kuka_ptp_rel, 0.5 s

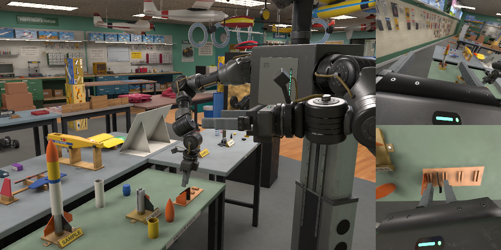R joints 67 57 -122 118 -47 -44 -3, 329 -384 92, 14 -10 -98, -57 -82 0, 26. L joints 4 52 26 135 -51 0 -101, 481 313 537, 74 -67 -7, -67 -74 -4, 110. Torso joints 869. Base. Camera 747 910 668, -31 -93 -22, -95 32 0

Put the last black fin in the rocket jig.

R: PTP_REL {A1 -4.39, A2 -1.96, A3 0.32, A4 -5.51, A5 5.61, A6 0.23, A7 -4.17}
L: PTP_REL {A1 -0.09, A2 -0.01, A3 0.10, A4 0.01, A5 0.00, A6 0.06, A7 -0.02}
